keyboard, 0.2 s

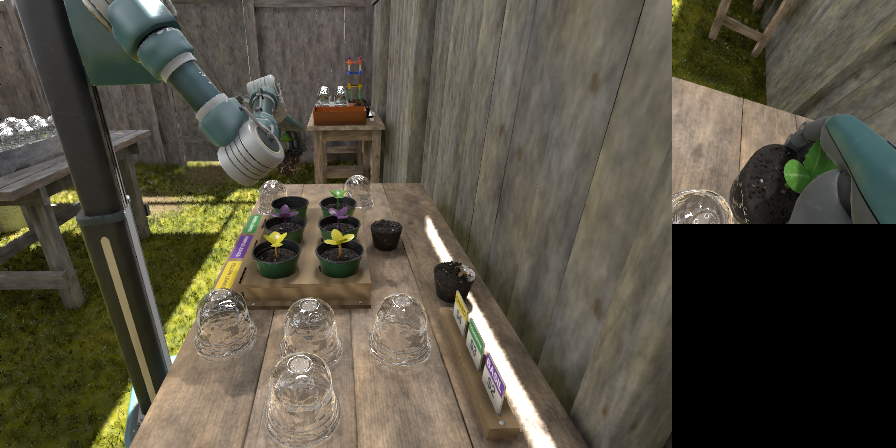R -156 294 1122, -1 100 2, 42 -1 91, 68, tips 15 6 124, 21 90 125, 4 89 126, -13 85 122, -28 87 109. Base. Camera 470, 0 43 90, 100 1 0

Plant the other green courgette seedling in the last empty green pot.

> d7 r3 s46 x15
